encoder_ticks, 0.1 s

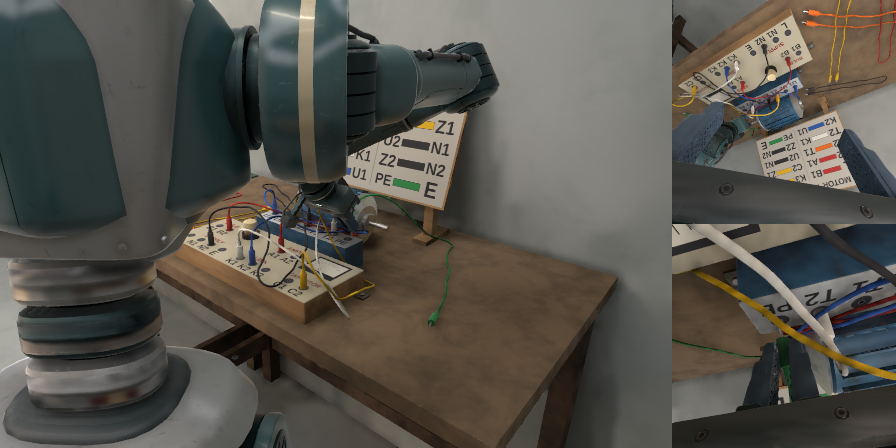R joints 90 39 -121 114 41 -85 128, 482 -245 95, 51 -42 -75, 64 77 1, 11. L joints 122 64 -94 117 113 -74 -26, 421 182 401, 32 -42 -85, 95 19 26, 110. Torso joints 451. Base. Camera -429 -255 456, 93 4 -37, 4 -100 0
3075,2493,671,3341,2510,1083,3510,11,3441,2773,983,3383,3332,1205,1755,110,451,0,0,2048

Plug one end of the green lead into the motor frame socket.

3075,2488,677,3356,2514,1067,3519,0,3441,2773,983,3383,3331,1205,1755,110,451,0,0,2048
